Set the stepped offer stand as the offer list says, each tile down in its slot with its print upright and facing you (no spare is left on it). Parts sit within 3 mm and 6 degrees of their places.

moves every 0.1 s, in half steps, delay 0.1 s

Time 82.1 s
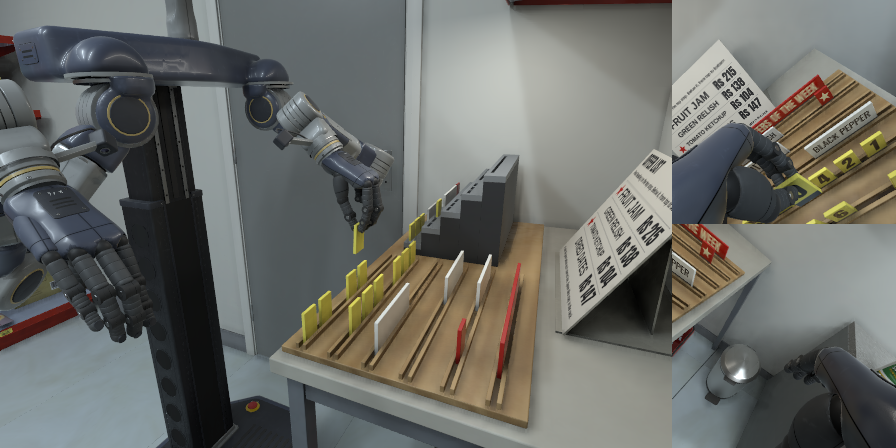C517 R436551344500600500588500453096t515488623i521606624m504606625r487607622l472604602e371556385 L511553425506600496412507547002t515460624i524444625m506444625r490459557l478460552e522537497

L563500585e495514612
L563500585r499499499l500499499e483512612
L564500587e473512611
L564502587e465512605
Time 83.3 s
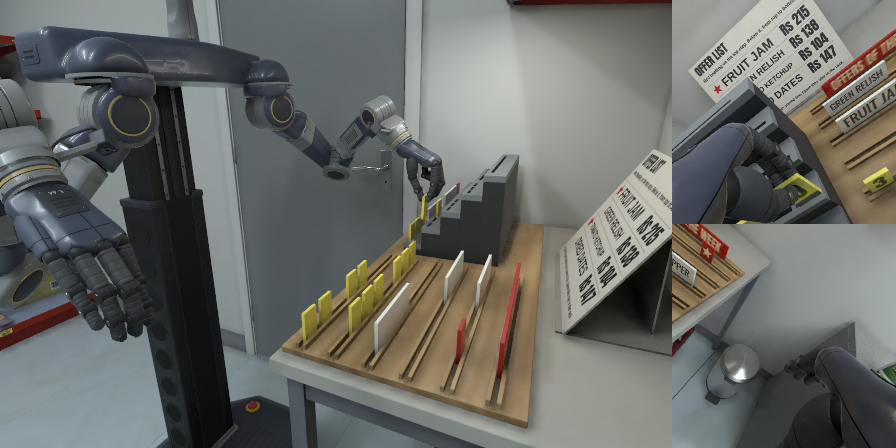C517 R436551344500600500588500453096t515488623i521606624m504606625r487607622l472604602e371556385 L555554481507600496412508546002t515460624i524444625m506444625r490457556l478458551e500543557

L539514554
L523518533502498499500
L510512515
hold
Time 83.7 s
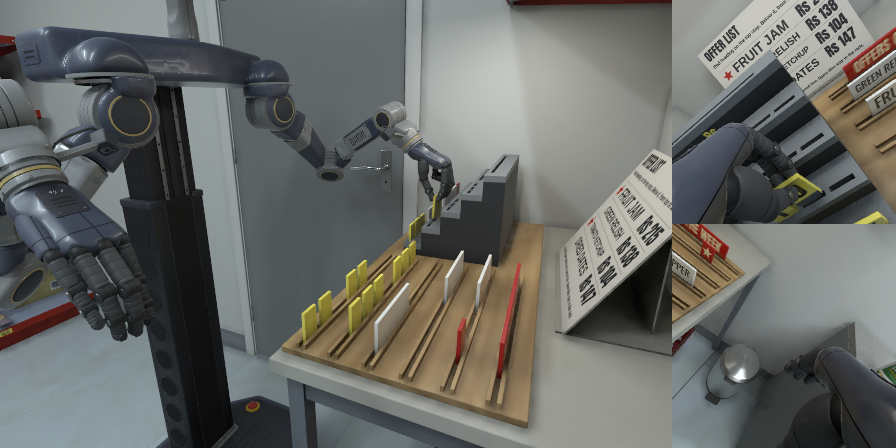C517 R436551344500600500588500453096t515488623i521606624m504606625r487607622l472604602e371556385 L562558491507600496411508546002t515460624i524444625m506444625r490457556l478458551e494545561

hold
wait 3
L497500499
L496500498
hold
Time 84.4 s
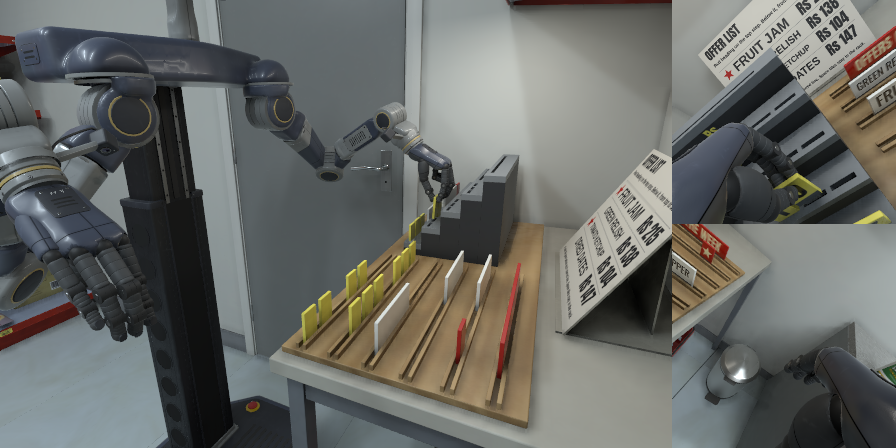C517 R436551344500600500588500453096t515488623i521606624m504606625r487607622l472604602e371556385 L562558491507600496411508546002t515460624i524444625m506444625r490457556l478458551e494545561

L498498501
hold
hold
L495502503496504498500
L492504503494506494500
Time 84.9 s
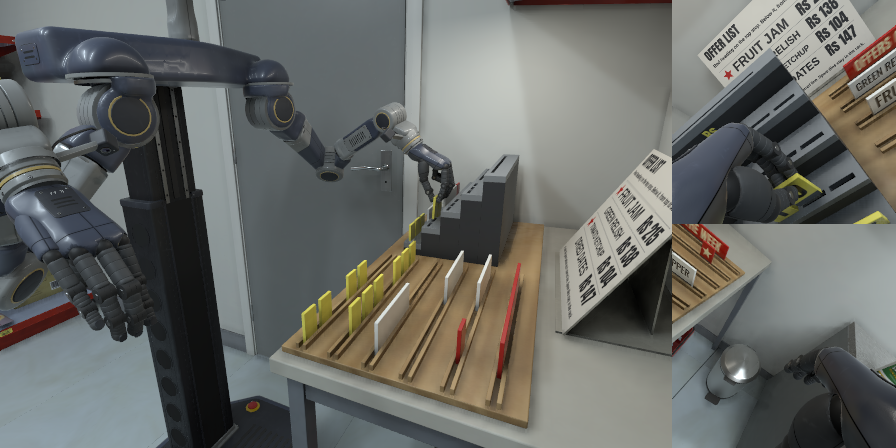C517 R436551344500600500588500453096t515488623i521606624m504606625r487607622l472604602e371556385 L562558491507600496412508546002t515460624i524444625m506444625r490457556l478458551e494545561

L494502502497504495500
L498502501
L498504501
L498508501
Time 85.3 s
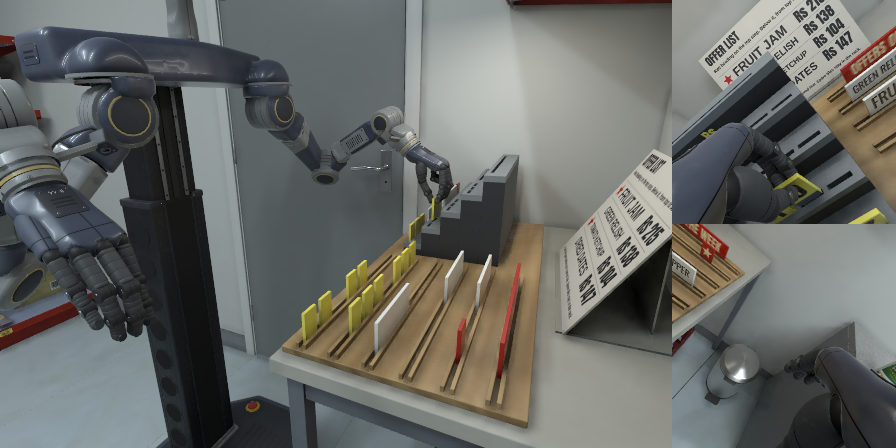C517 R436551344500600500588500453096t515488623i521606624m504606625r487607622l472604602e371556385 L562559491510599494413512548002t515460624i524444625m506444625r490457556l478458551e491547561

L498508501
L498508501
L498510501
L498510501
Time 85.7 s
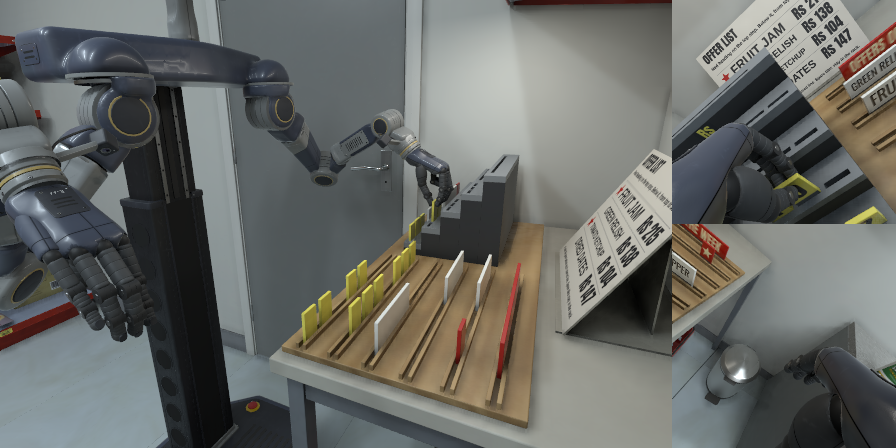C517 R436551344500600500588500453096t515488623i521606624m504606625r487607622l472604602e371556385 L562561491510599494413512548002t515460624i524444625m506444625r490457556l478458551e490548561

L498510501e494500502
L498508501
L499504503
L498502501
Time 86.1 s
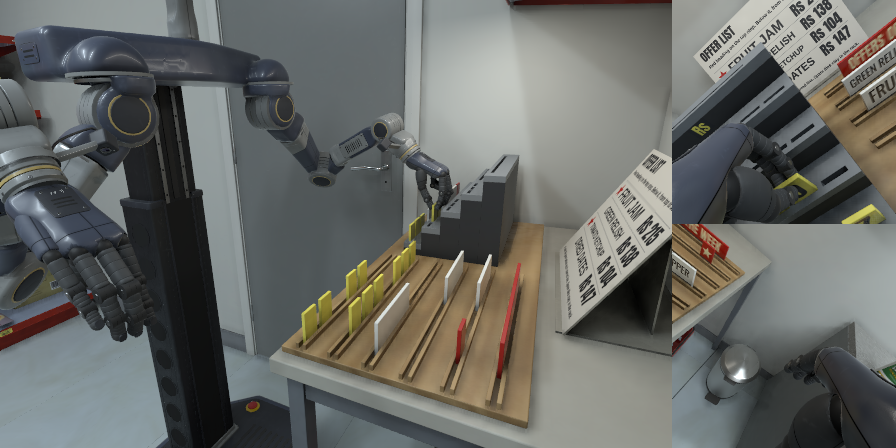C517 R436551344500600500588500453096t515488623i521606624m504606625r487607622l472604602e371556385 L562563491510599494413512548002t515460624i524444625m506444625r490457556l478458551e488549561

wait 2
L498500501t500495499i499504499m500503499
L498498501t501500500i500501500m500501500
L498498501499500498500t500501500i500498500m500498500
L497498502497500495500t500502500i500497500m500497500
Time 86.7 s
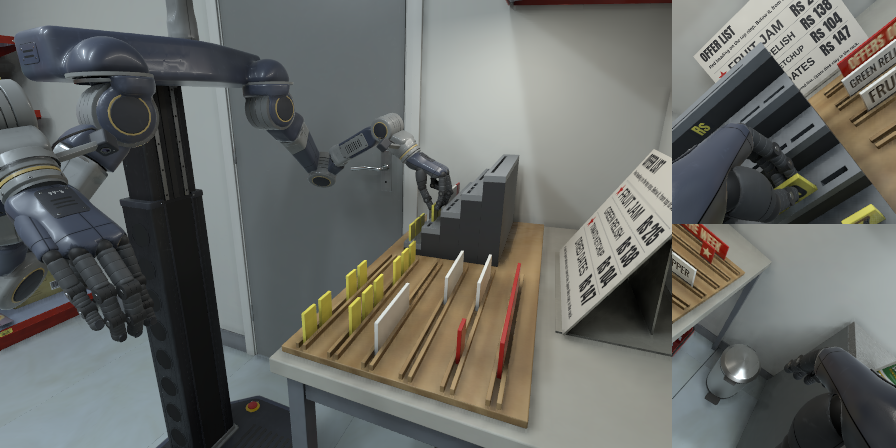C517 R436551344500600500588500453096t515488623i521606624m504606625r487607622l472604602e371556385 L562563491510599494413512548003t515461625i524444626m506444625r490457556l478458551e488549561

L497496502496500493500t500503500i500496500m500496500
L497492502496500493500t500509500i500493500m500492500r500501502l500501501
L494476499m500495500r500502506l500500503
L491462489i500497500r500501504l501501503
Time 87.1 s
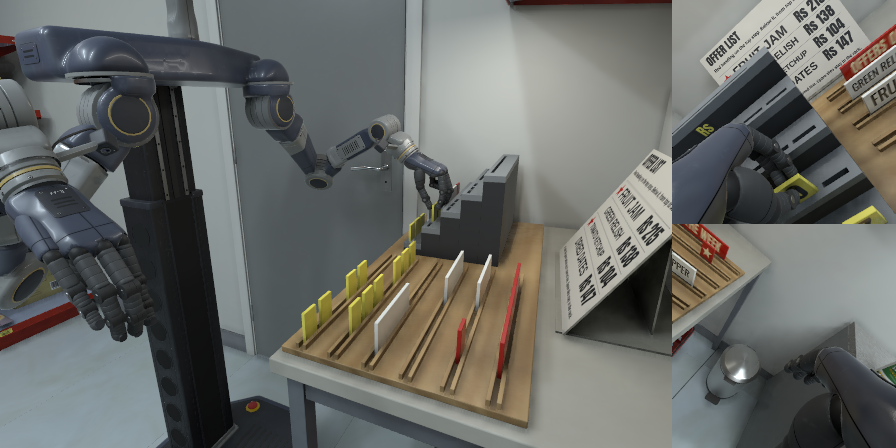C517 R436551344500600500588500453096t515488623i521606624m504606625r487607622l472604602e371556385 L562562491514599491414516548012t515466625i524439626m506438625r490458556l478458551e485551560

L480462468r500500503l501502506
L468470445501500502500r500501505e546482487
L458484425504500502500l500500503e553486476
L451498415l500500502e554494461
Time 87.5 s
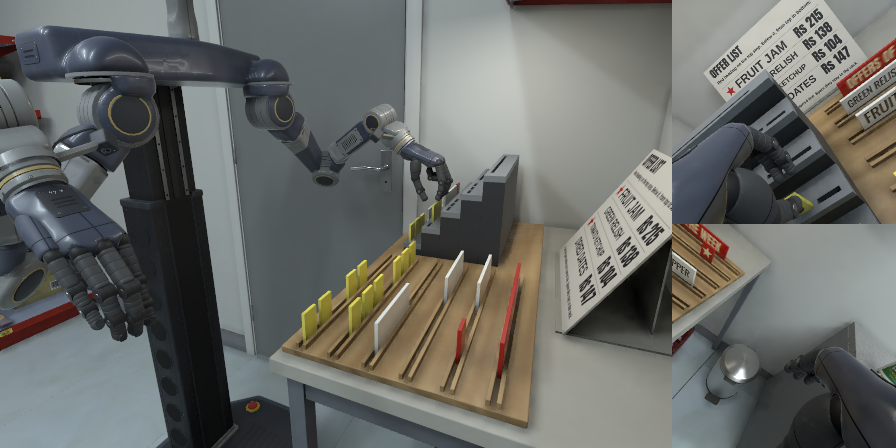C517 R436551344500600500588500453096t515488623i521606624m504606625r487607622l472604602e371556385 L558555484514599491414516548021t515471625i524435626m506436625r490459562l478461557e492548559

L447508413501500502500r500500502l501500501e552500451
L447512413e551502442
L448514414502500503500l501500501e548502434
L448516414m501500500e546500426
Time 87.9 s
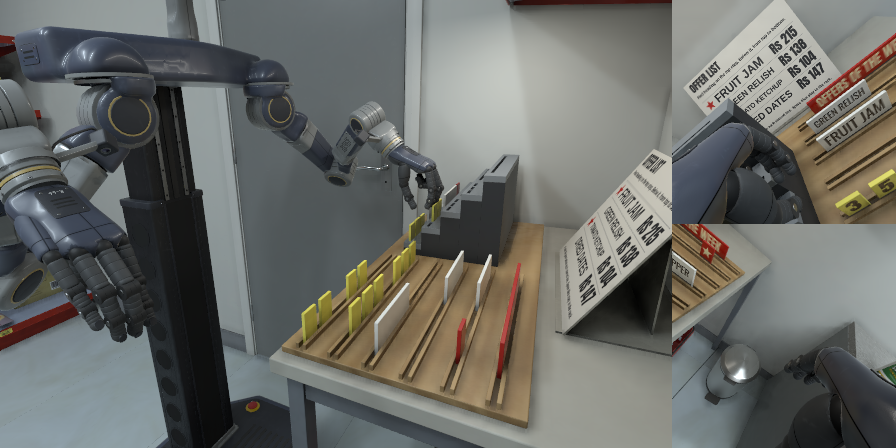C517 R436551344500600500588500453096t515488623i521606624m504606625r487607622l472604602e371556385 L547556465513599493413514548021t515471625i524435626m506436625r490460566l479461559e504547549

L450520413501500502500e541502422
L450520413499500503500e536502418
L448520414500500504500e531500414
L449522416e524498411
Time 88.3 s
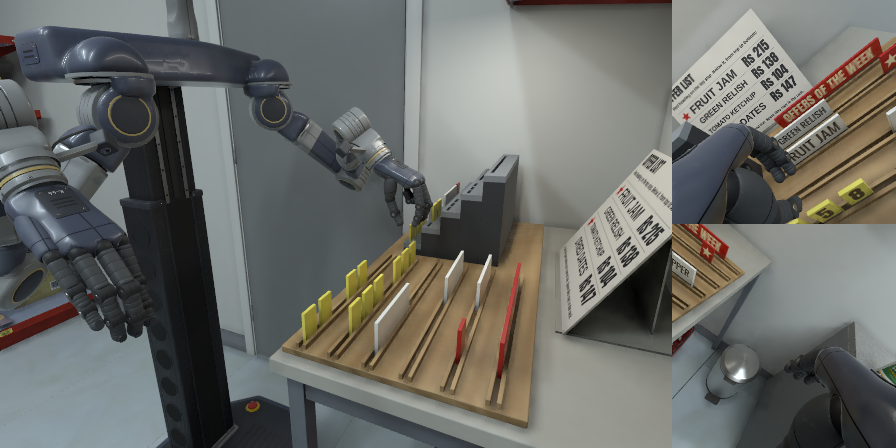C517 R436551344500600500588500453096t515488623i521606624m504606625r487607622l472604602e371556385 L536560446510599494413512548021t515471625i524436626m507436625r490460566l479461560e513547532

L449522416501500502500e516498409
L450522418501500502500e509496409
L454524423501500502500e502496416
L459526431501500502500e496498429
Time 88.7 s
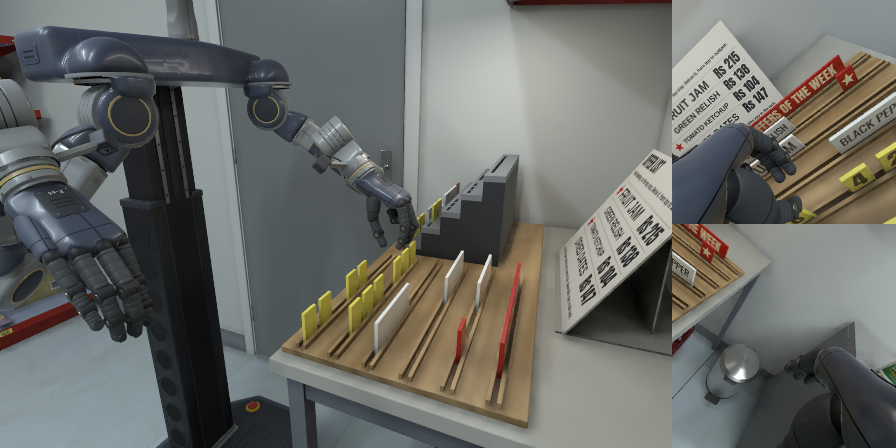C517 R436551344500600500588500453096t515488623i521606624m504606625r487607622l472604602e371556385 L525565427508600495413509548021t515471625i524436626m507436625r490460566l479461560e517547512

L473526453e492502453
L484524475499500503500e492506476
L492514491
L497504499
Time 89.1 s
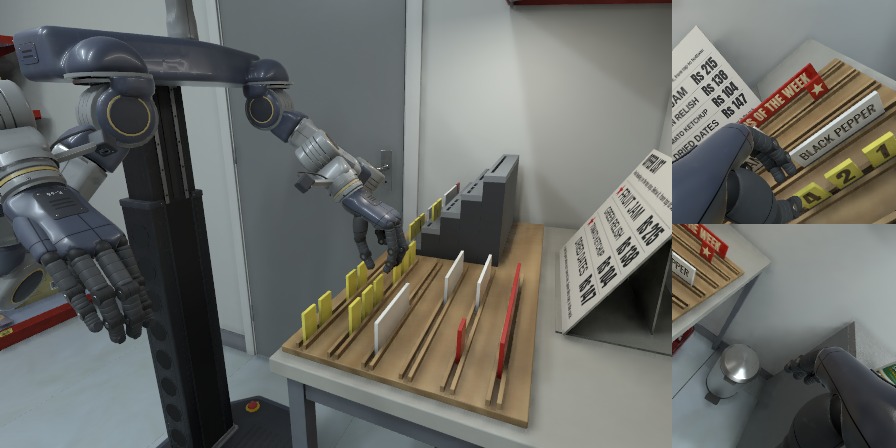C517 R436551344500600500588500453096t515488623i521606624m504606625r487607622l472604602e371556385 L518571415507600497412507547021t515471625i524436626m507436625r490460566l479461560e516547501

hold
hold
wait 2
L500498504
hold
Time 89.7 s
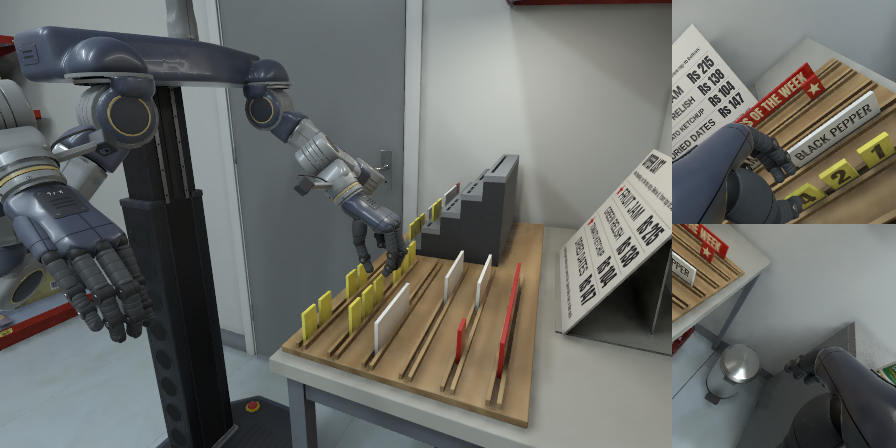C517 R436551344500600500588500453096t515488623i521606624m504606625r487607622l472604602e371556385 L518572415506600496412507548021t515471625i524436626m507436625r490460566l479461560e516547500

hold
hold
L500514504t500493500i500506500m500505500
L502528503
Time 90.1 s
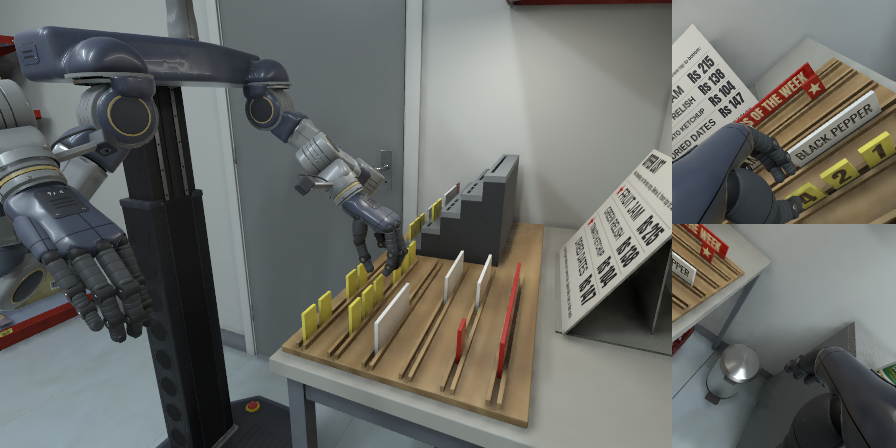C517 R436551344500600500588500453096t515488623i521606624m504606625r487607622l472604602e371556385 L518572415506600496412507548020t515471625i524436626m507436625r490460566l479461560e516547501

L502530503t500493500i500506500m500505500
L499522503t500494500i500506500m500505500
Lt500494500i500506500m500505500
Lt500494500i500507500m500505500
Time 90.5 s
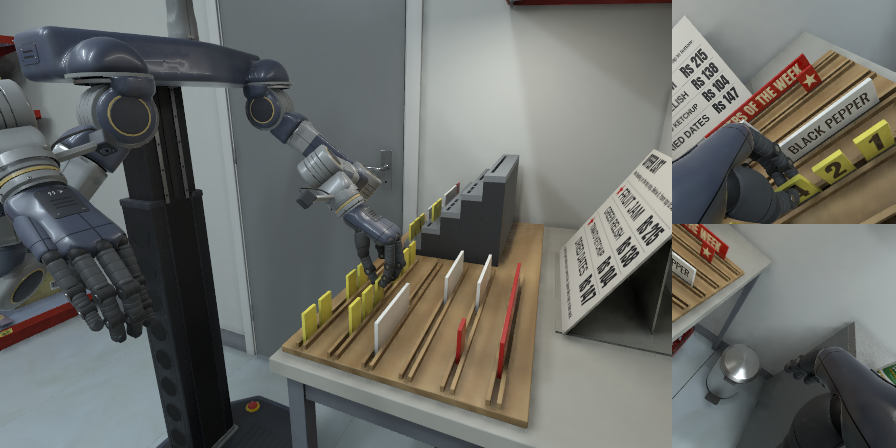C517 R436551344500600500588500453096t515488623i521606624m504606625r487607622l472604602e371556385 L519578415506600496412507548004t515463625i524444626m507443626r490460566l479461560e514550503

L499500503t500496499i499503499m500501500
Lt501491497i498504498m499502498r500500499l500500499
Lt501486495i498506497m499504497r500500497l500500497
Lt502485495i498508497m499506497
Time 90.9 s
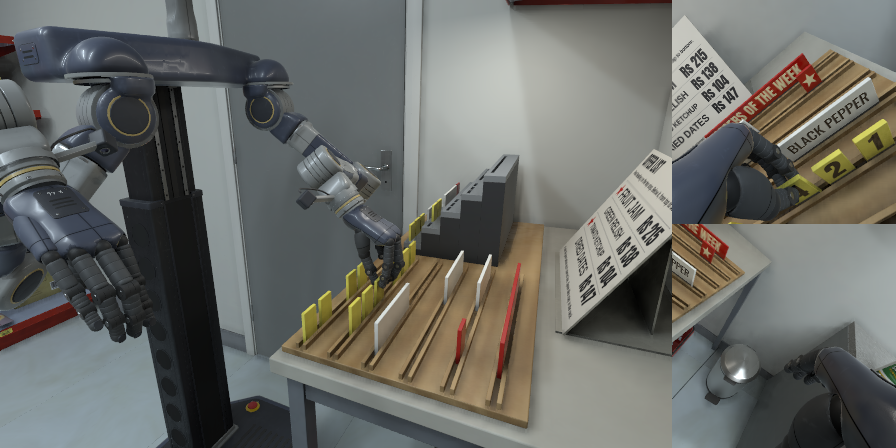C517 R436551344500600500588500453096t515488623i521606624m504606625r487607622l472604602e371556385 L519578415506600496412507548002t515461625i524445626m506444625r490460566l479461559e514550503

L499494503r500500497l501500497
L499472503r500500497
L500446504l501499498e518474487
L506430513r500500497l500500498e523468488
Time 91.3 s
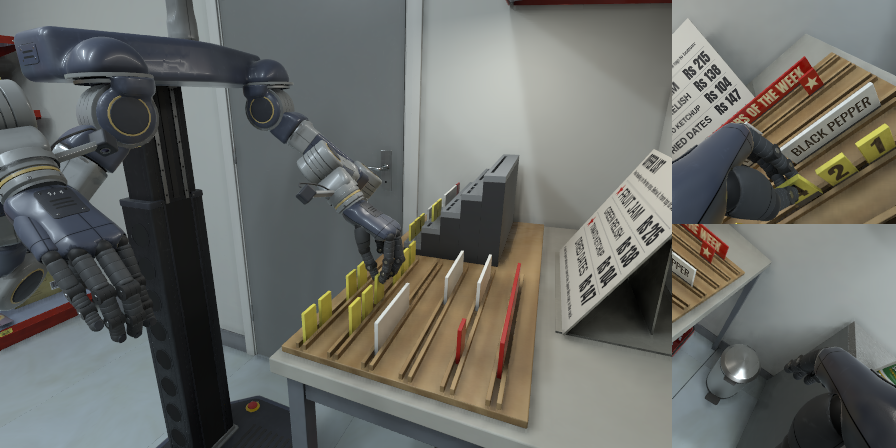C517 R436551344500600500588500453096t515488623i521606624m504606625r487607622l472604602e371556385 L519574415506600496412507547001t515461625i524445626m506444625r490460562l479460556e514549502

L512424526e522472501
L526438552r500499497l500500498e516482530
L541456576e511492562
L550474591500498500500e501504584
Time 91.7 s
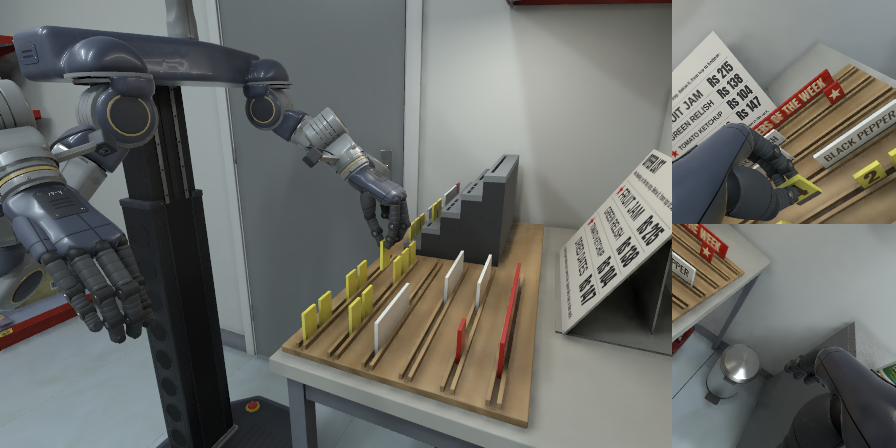C517 R436551344500600500588500453096t515488623i521606624m504606625r487607622l472604602e371556385 L523560423506600496412507548001t515461625i524445626m506444625r490460558l479460553e519544504

L554486596t502486495r500499498l500499498e490510594
L554492596e480512595
L554492596e472510594
L554492596r500498499l500499500e465508591
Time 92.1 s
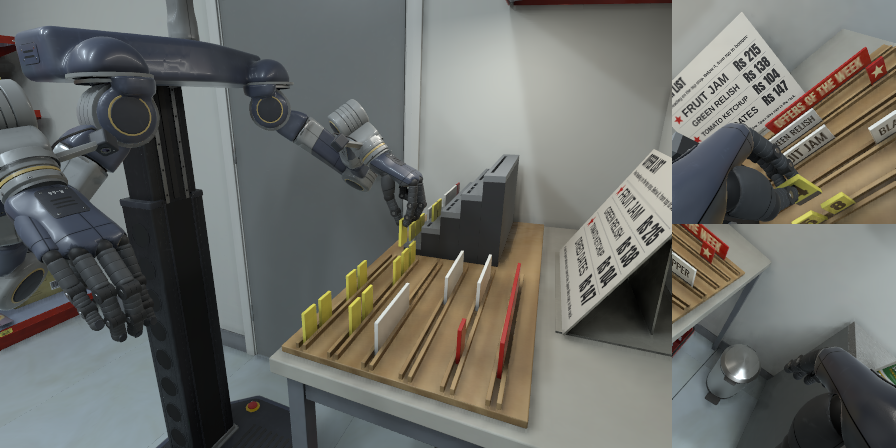C517 R436551344500600500588500453096t515488623i521606624m504606625r487607622l472604602e371556385 L535557444506600496412508547001t514461625i524445626m506444625r490459556l478459551e517546524

L554492596e461508584
L556492597e455506575
L555494595500498500500e456504568
L551498593e455504559
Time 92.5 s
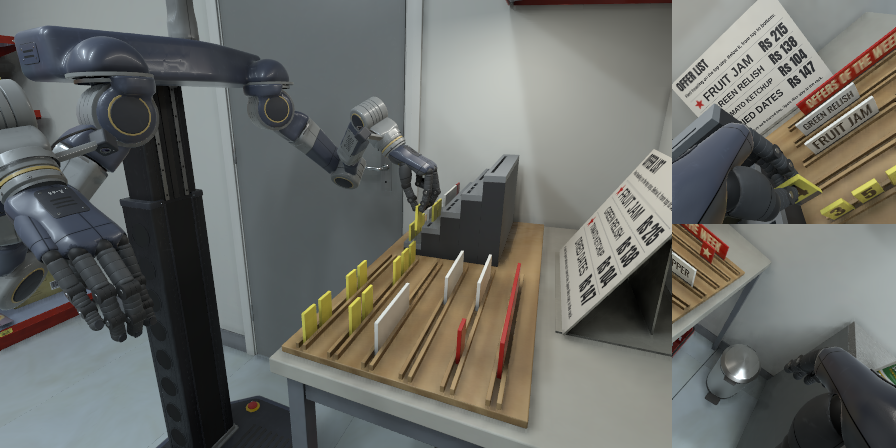C517 R436551344500600500588500453096t515488623i521606624m504606625r487607622l472604602e371556385 L547555465506600496412508547001t514461625i524445626m506444625r490457556l478458551e508547543

L546500584e459504547
L535508563e464508530
L520516539501498497500e472510515
L509512518
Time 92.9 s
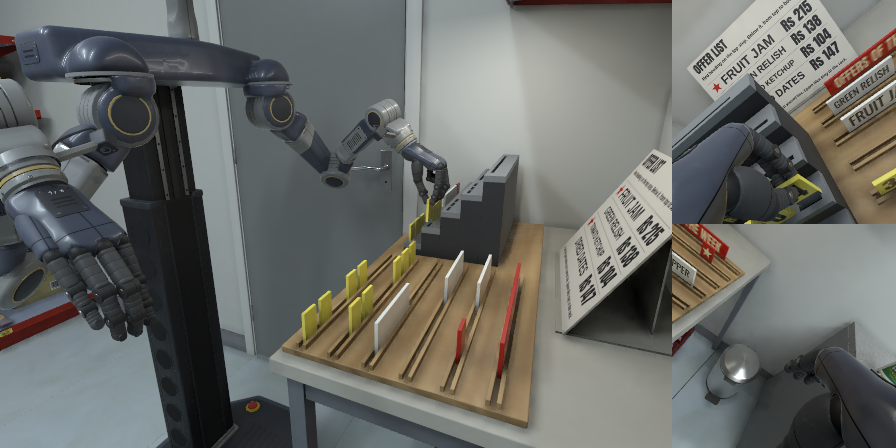C517 R436551344500600500588500453096t515488623i521606624m504606625r487607622l472604602e371556385 L557557480507600496412508546001t514461625i524445626m506444625r490457556l478458551e499548553

hold
hold
hold
hold
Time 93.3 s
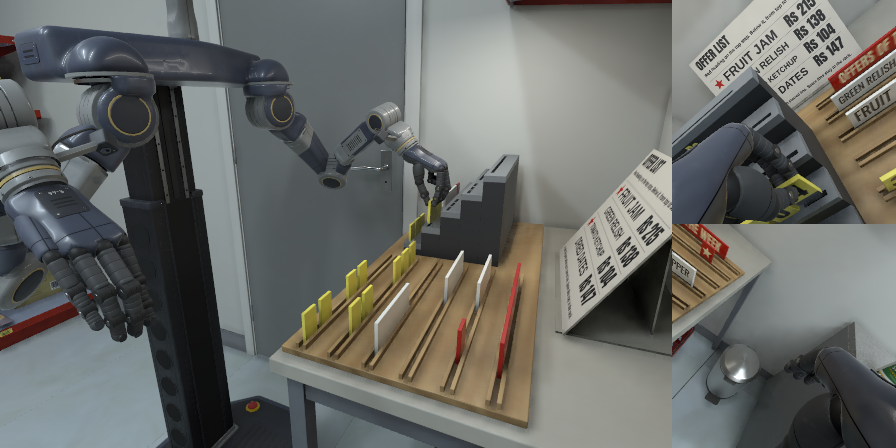C517 R436551344500600500588500453096t515488623i521606624m504606625r487607622l472604602e371556385 L557558482508600496411508546001t514461625i524445626m506444625r490457556l478458551e497549554

hold
L497500499
hold
L497498499
hold
Lt501487495
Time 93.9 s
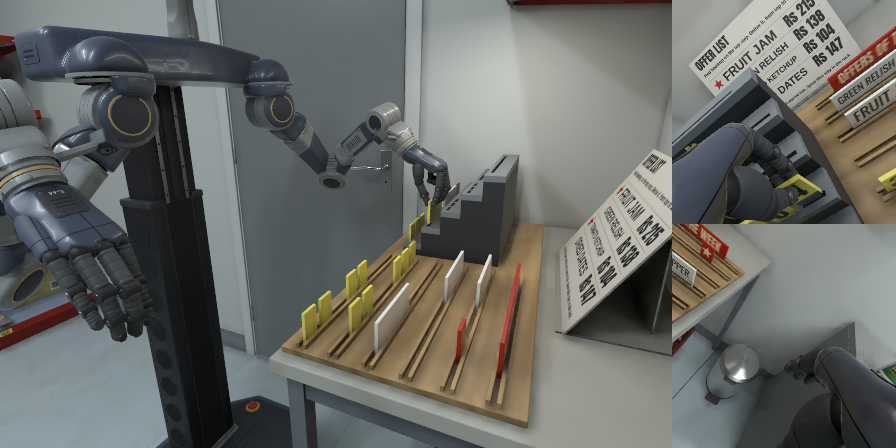C517 R436551344500600500588500453096t515488623i521606624m504606625r487607622l472604602e371556385 L557558481508600496411508546001t514461625i524445626m506444625r490457556l478458551e497549554

L497500502498500501500
L497502502
L497504502497498499500
L497504502
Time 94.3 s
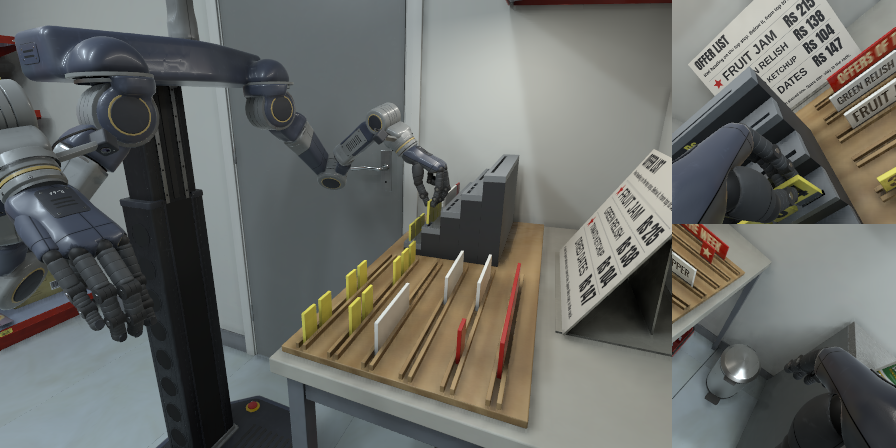C517 R436551344500600500588500453096t515488623i521606624m504606625r487607622l472604602e371556385 L557558481507600495411508545001t514461625i524445626m506444625r490457556l478458551e497550554

L497504502
L498504501
L498506501
L499508503
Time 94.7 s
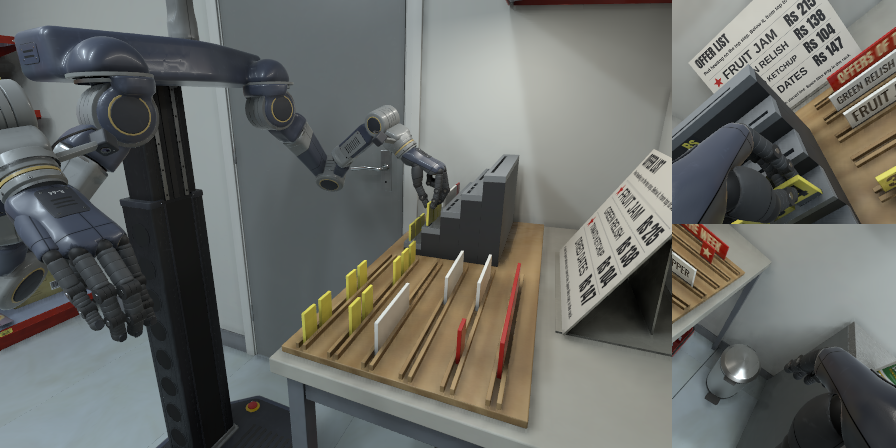C517 R436551344500600500588500453096t515488623i521606624m504606625r487607622l472604602e371556385 L557559481508600495411509545001t514461625i524445626m506444625r490457556l478458551e495551554

L499510503
L497512502
L497514499
L498510501
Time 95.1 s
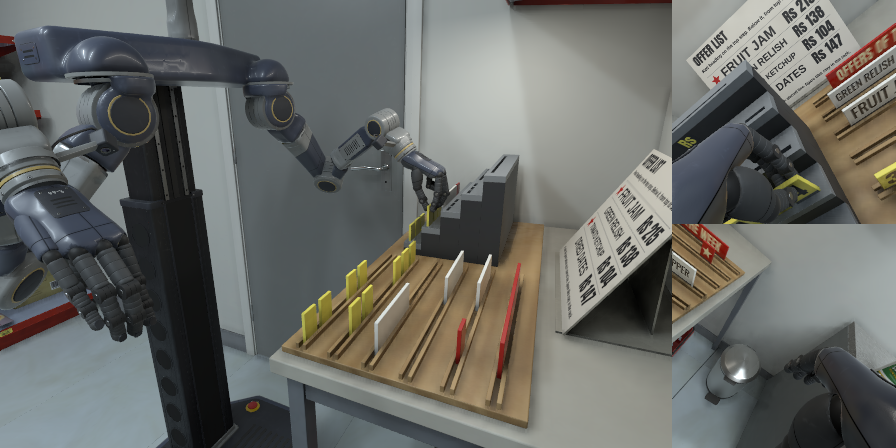C517 R436551344500600500588500453096t515488623i521606624m504606625r487607622l472604602e371556385 L557561482507600495411509545001t514461625i524445626m506444625r490457556l478458551e494552553

L498510501
hold
hold
hold
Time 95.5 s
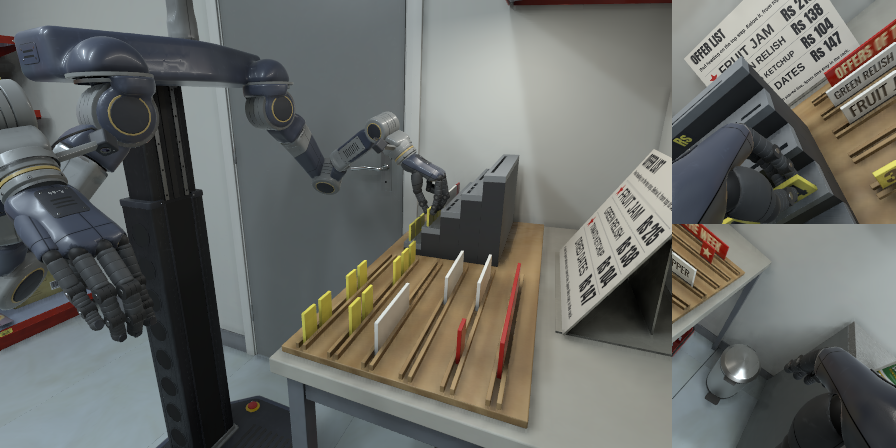C517 R436551344500600500588500453096t515488623i521606624m504606625r487607622l472604602e371556385 L557563481508600495411509545001t514461625i524445626m506444625r490457556l478458551e492553553

hold
hold
Lt501493498i499504499m500503499
L498498501t500499500i500501500m500501500
L497498502498500497500t500502500i500499500m500499500
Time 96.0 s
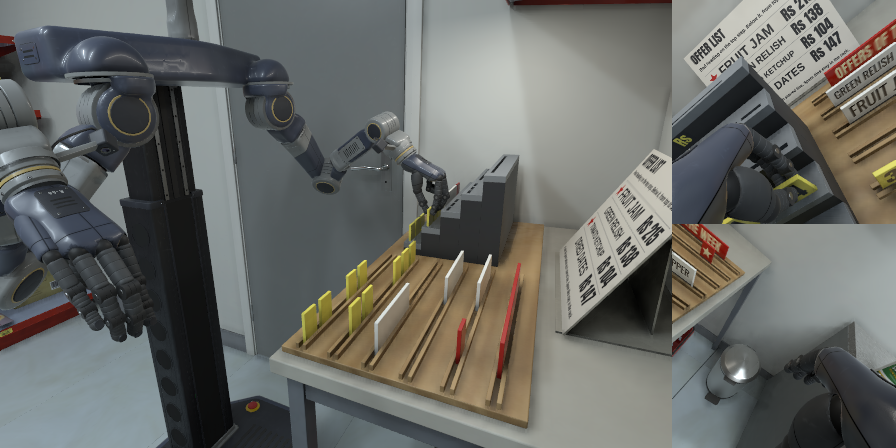C517 R436551344500600500588500453096t515488623i521606624m504606625r487607622l472604602e371556385 L557563481507600495411509545002t514461625i524445626m506444625r490457556l478458551e493553553

L497498502497500495500t500502500i500497500m500497500
L497496502497500495500t500503500i500496500m500496500
L497490502497500492500t500507500i500492500m500492500r500501502l500501501
L494474499t501508500i500493499m500494500r500503503l501502505
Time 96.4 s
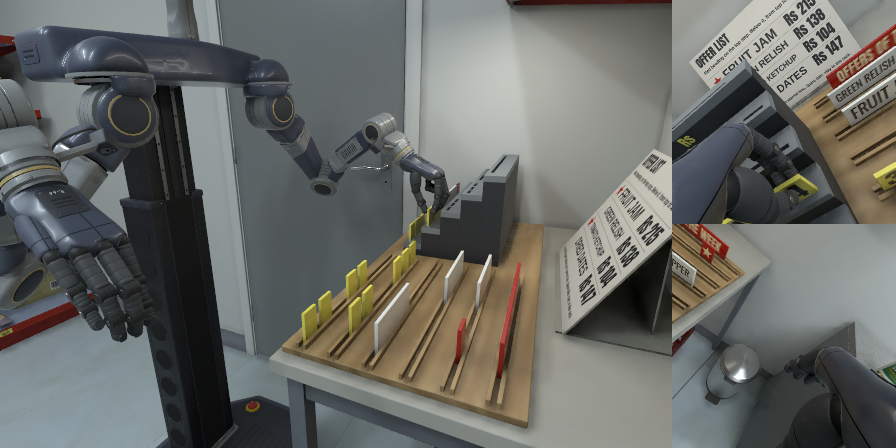C517 R436551344500600500588500453096t515488623i521606624m504606625r487607622l472604602e371556385 L556562482511599493411513544009t514465625i524441626m506440626r490457556l478458551e490555553

L491458489r500502506l500501503
L480452465501500502500t501502500r500501504l501502503e556468491
L471458443l501502503e569464478
L475474423501502502500r500500502
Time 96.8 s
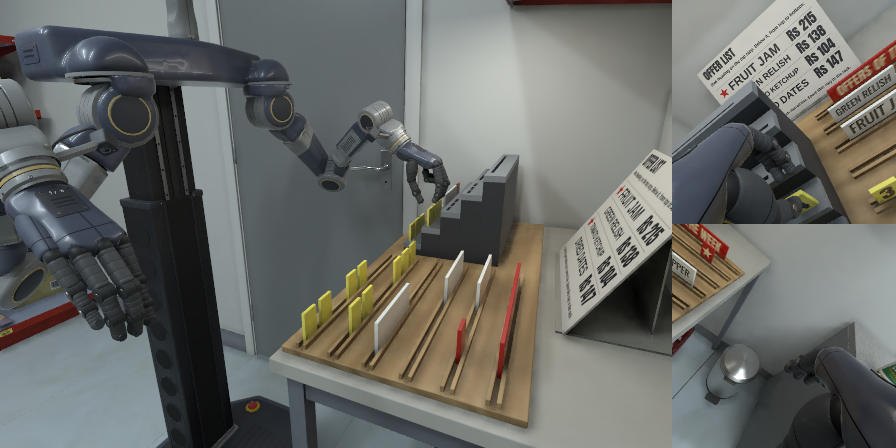C517 R436551344500600500588500453096t515488623i521606624m504606625r487607622l472604602e371556385 L554554476512599493412514545021t515471625i524435625m506435626r490460561l478461556e496551552

L488492413501502502500
L508510408502502503500r500500502l500500501
L523524405r500500502l500500501
L536532407e541484434
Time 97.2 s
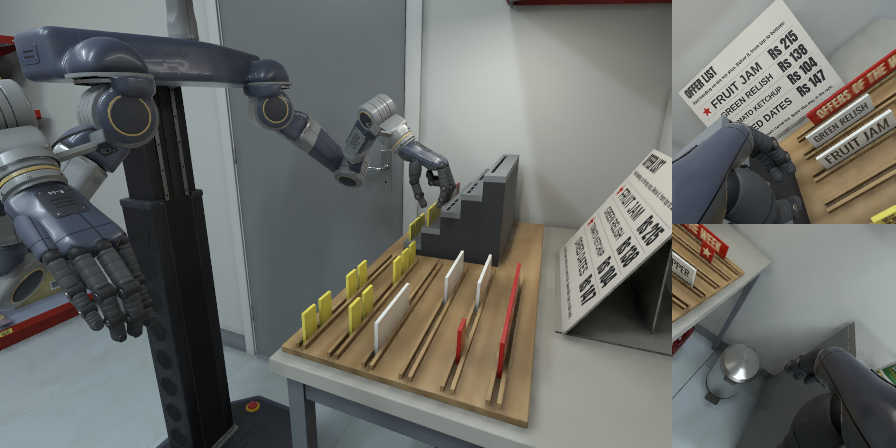C517 R436551344500600500588500453096t515488623i521606624m504606625r487607622l472604602e371556385 L553554457510599494412511546021t515471625i524435625m506435626r490460564l479462558e511546540

L543534411501500502500r500500502l500499501e536482437
L547536416e529484434
L548540418500502500500l500499501e524486433
L545542422500502500500e519488436
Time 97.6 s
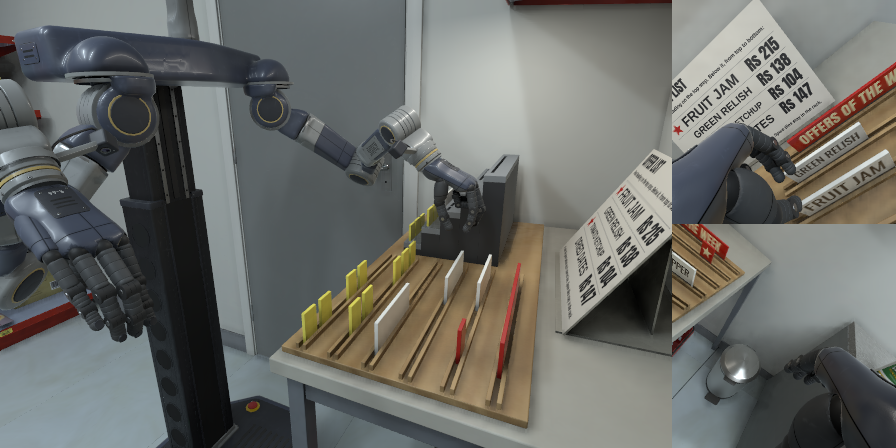C517 R436551344500600500588500453096t515488623i521606624m504606625r487607622l472604602e371556385 L562562437508600496412509546021t515471625i524435625m506435626r490460566l479461559e519542525

L542540431e514488439
L529536453500500500500
L517530475501502502500
L509518492
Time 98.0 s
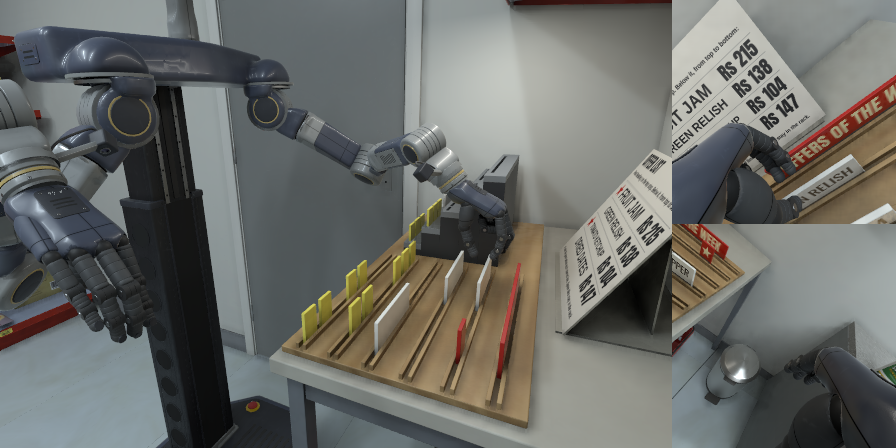C517 R436551344500600500588500453096t515488623i521606624m504606625r487607622l472604602e371556385 L570570423507600497412507547021t515471625i524435625m506435626r490460566l479461560e522539512

L503506501
hold
hold
hold
hold
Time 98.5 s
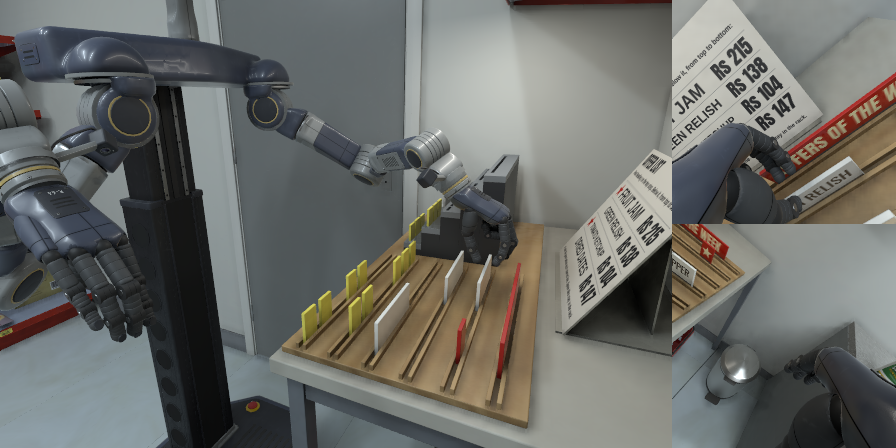C517 R436551344500600500588500453096t515488623i521606624m504606625r487607622l472604602e371556385 L571572422506600497412507548021t515471625i524435625m506435626r490460566l479461560e522539511

L500498504
hold
hold
hold
L499514503t500493500i500505500m500506500
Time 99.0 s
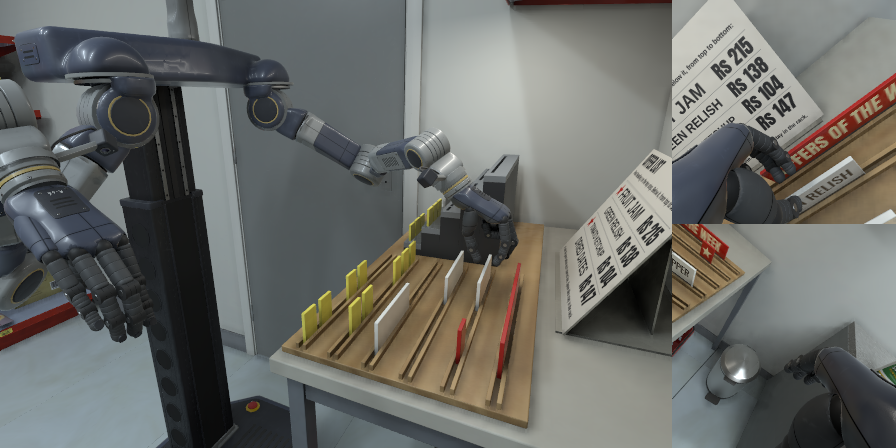C517 R436551344500600500588500453096t515488623i521606624m504606625r487607622l472604602e371556385 L571572423506600497412507548021t515471625i524435625m506435626r490460566l479461560e522539511

L499530503
L499530503t500493500i500505500m500506500
L499522503t500494500i500506500m500506500
L499510503t500494500i500505500m500506500
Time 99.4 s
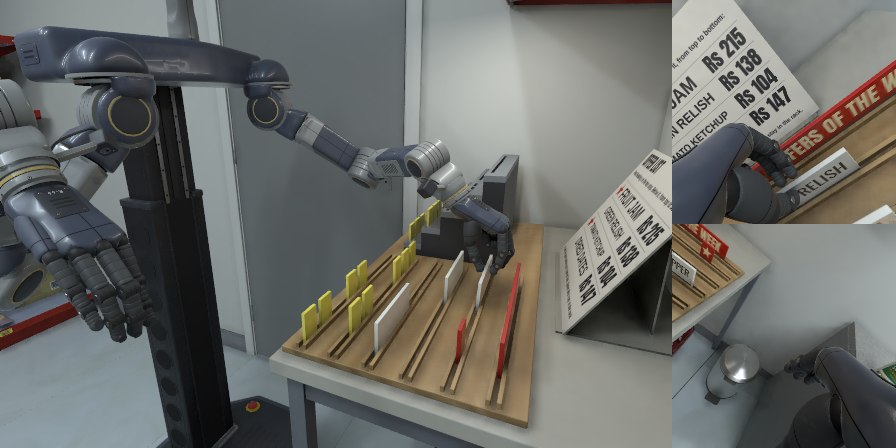C517 R436551344500600500588500453096t515488623i521606624m504606625r487607622l472604602e371556385 L571577423506600497412507548008t515464625i524440626m506442626r490460566l479461560e521542511

L499502503t500494499i500506499m500506499
Lt500496499i500503500m500502499
Lt501491497i499502499m500503498
Lt501487495i499504498m500505497r500500497l500500497
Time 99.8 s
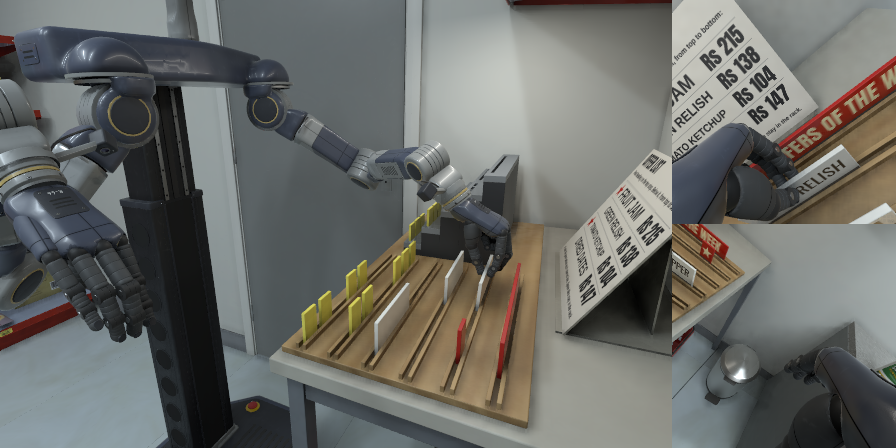C517 R436551344500600500588500453096t515488623i521606624m504606625r487607622l472604602e371556385 L571578423506600497412507548003t515462625i524444626m506444626r490460566l479461560e520542511

Lt501485494i498506497m499507496l501500497
L499494503t501486495r500500497
L499470503r500500497l501499498
L498444504i499506498l500500498
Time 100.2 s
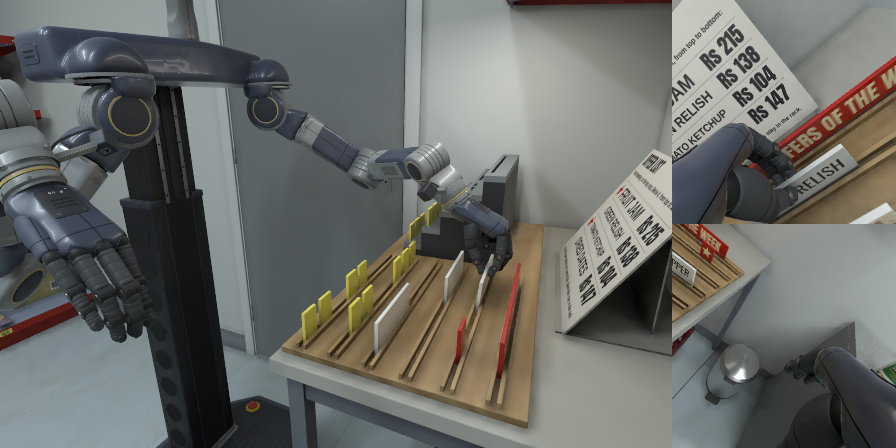C517 R436551344500600500588500453096t515488623i521606624m504606625r487607622l472604602e371556385 L571577423506600497412507548001t514461625i523444625m506444626r491460563l479461557e520542511

L489420512m500507497r500500497l500500498e518468505
L476410522r499500497l500500498e519466514
L459414540499500498500e511480529
L441428556498500497500r500499498l500499498e501496539
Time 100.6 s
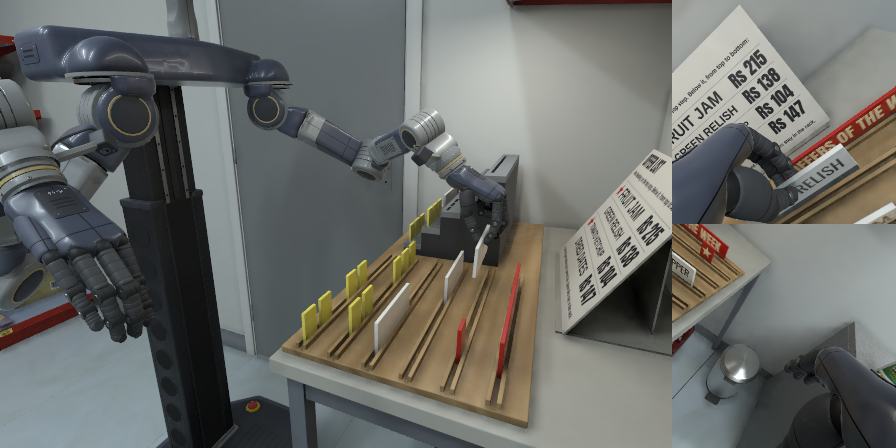C517 R436551344500600500588500453096t515488623i521606624m504606625r487607622l472604602e371556385 L568560426507600496412508548001t515461625i523444625m506444626r490460559l479460554e524537513

L430440565e494504546
L428450574501500497500e489506550
L445458585500498496500r500499498l500499499e483508560
L466466597e478508570
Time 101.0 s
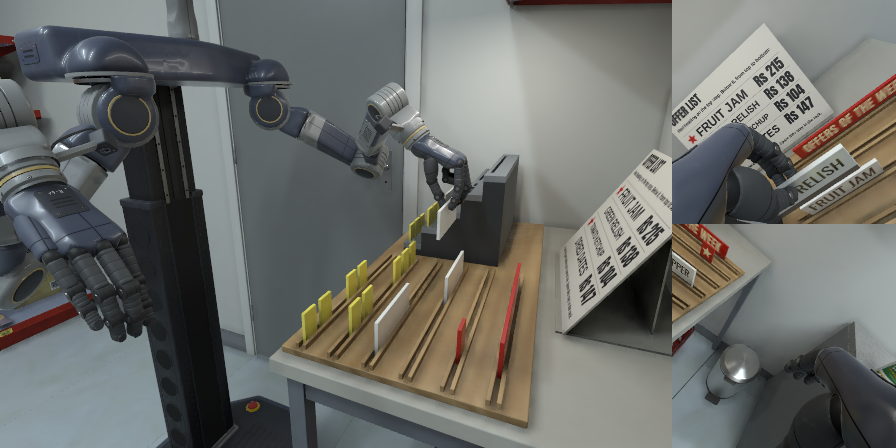C517 R436551344500600500588500453096t515488623i521606624m504606625r487607622l472604602e371556385 L554547440511599495413512547001t515461625i523444625m506444626r490459558l479459552e523537523

L492472607501500497500e469510579
L513480610501500497500r499498499l500500499e460514579
L531488608501500497500e453516575
L543490603500500496500e450514567
